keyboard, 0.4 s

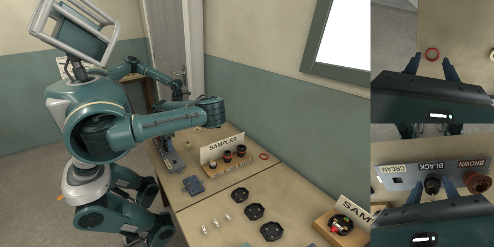R -133 550 692, 0 100 0, -56 0 83, 51. L -80 565 1012, 0 100 0, 38 0 -92, 54. Base. Camera 598, -4 53 85, 100 8 0

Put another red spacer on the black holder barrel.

R> d2 r40 s1 k1 q1 L> f15
